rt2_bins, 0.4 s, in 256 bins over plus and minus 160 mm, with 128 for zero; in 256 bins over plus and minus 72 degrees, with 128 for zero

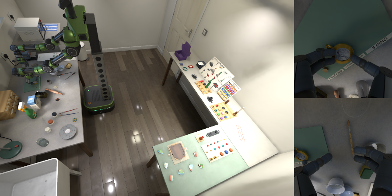R 731 -127 93, 0 1 -100, 11 -99 -1, 47, tips 0 -33 130, 12 32 131, -12 32 131. L 663 56 18, 0 1 -100, -68 -74 -1, 32, tips 0 25 130, 12 -24 130, -12 -24 130. Base. Camera -150 1447 1342, -28 -53 -80, -94 30 14

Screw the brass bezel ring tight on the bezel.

0 128 128 128 128 128 128 158 128 128 128 128 128 128 128 128 128 128 128 132 128 128 188 141 128 132 129 128 119 131 128 119 131 128 128 128
